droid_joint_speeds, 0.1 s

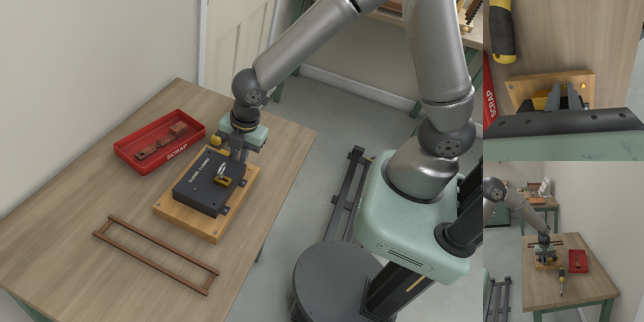R joints -8 29 19 114 -14 39 -54, 467 183 44, 0 0 -100, -100 1 0, 13. Torso joints 478. Camera 268 756 665, 22 -66 -72, -90 -43 12

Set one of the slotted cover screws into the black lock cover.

[0.00, 0.00, 0.00, 0.00, 0.00, 0.00, 0.00, 0.89, 0.000]
